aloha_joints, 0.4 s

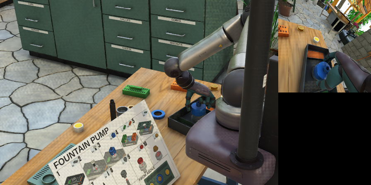R joints 66 73 58 109 83 -89 -19, 386 -243 70, 0 0 -100, -51 -86 0, 69, tips 15 5 124, 24 89 125, 6 89 125, -10 41 65, -21 39 59. Torso joints 743. Base. Camera -493 985 1017, 61 -61 -50, -73 -68 -4
[1.151, 1.279, 1.010, 1.906, 1.454, -1.558, -0.328, 0.71, 0.015, 0.005, 0.124, 0.024, 0.089, 0.125, 0.006, 0.089, 0.125, -0.010, 0.041, 0.065, -0.021, 0.039, 0.059, 0.743, 0.000, 0.000, 0.000]

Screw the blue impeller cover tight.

[1.340, 1.133, 0.888, 2.211, 0.838, -1.086, -0.878, 0.71, 0.015, 0.006, 0.124, 0.024, 0.089, 0.125, 0.006, 0.089, 0.125, -0.010, 0.040, 0.066, -0.021, 0.039, 0.059, 0.742, 0.000, 0.000, 0.000]
